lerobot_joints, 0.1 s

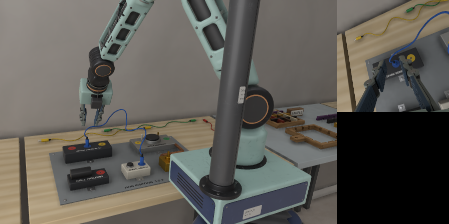R joints -73 26 -32 121 -44 15 94, 477 288 158, 57 1 -82, -10 -99 -8, 32. Torso joints 403. Base. Camera -506 491 524, 84 -44 -31, -44 -89 6
{"j1.pos": -72.6, "j2.pos": 25.7, "j3.pos": -32.3, "j4.pos": 121.0, "j5.pos": -43.7, "j6.pos": 15.3, "j7.pos": 93.6, "grip.pos": 23, "t1.pos": 403.2, "forward.pos": 0.0, "left.pos": 0.0, "turn_left.pos": 0.0}

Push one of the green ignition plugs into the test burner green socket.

{"j1.pos": -55.6, "j2.pos": 19.1, "j3.pos": -21.0, "j4.pos": 115.3, "j5.pos": -19.0, "j6.pos": 23.6, "j7.pos": 69.6, "grip.pos": 23, "t1.pos": 403.3, "forward.pos": -0.1, "left.pos": 0.0, "turn_left.pos": 0.0}
